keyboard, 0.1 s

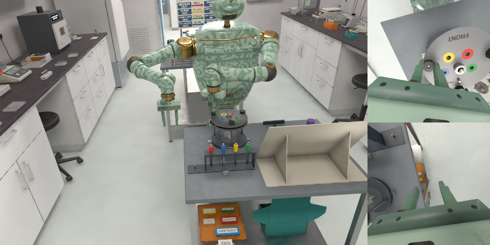R -111 676 1201, 1 98 -20, -100 0 -4, 50. L 110 662 1261, 0 100 0, 91 0 -41, 25. Base. Camera 821, -3 49 87, 100 7 0

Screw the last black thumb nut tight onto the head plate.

L> e12 x25
